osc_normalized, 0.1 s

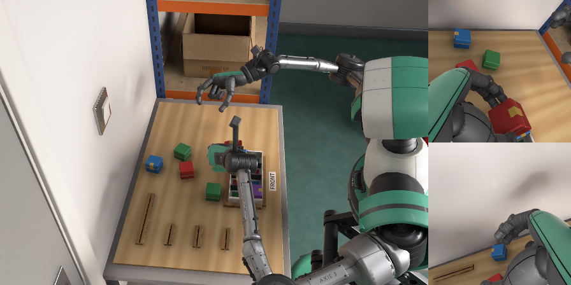R 573 -168 236, 23 84 -49, 96 -26 1, 60, tips 15 9 125, 24 84 125, 7 84 125, -10 40 66, -21 39 60. L 491 -76 154, -22 -80 -55, -95 5 31, 40, tips 15 -17 125, 24 -71 126, 6 -72 125, -10 -42 56, -22 -41 51. Base. Camera 345 778 1016, 16 -70 -70, -97 -23 1

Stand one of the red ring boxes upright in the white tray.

[0.000, 0.000, 0.000, 0.000, 0.000, 0.000, -0.25, 0.000, 0.000, 0.000, 0.000, 0.000, 0.000, 0.000, 0.000, 0.000, 0.000, 0.000, 0.000, 0.000, 0.000, 0.000, -0.047, -0.033, -0.015, 0.102, -0.201, -0.154, 0.48, 0.000, 0.000, 0.000, 0.000, 0.000, 0.000, 0.000, 0.000, 0.000, 0.000, 0.000, 0.000, 0.000, 0.000, 0.000, 0.000, 0.000, 0.000]
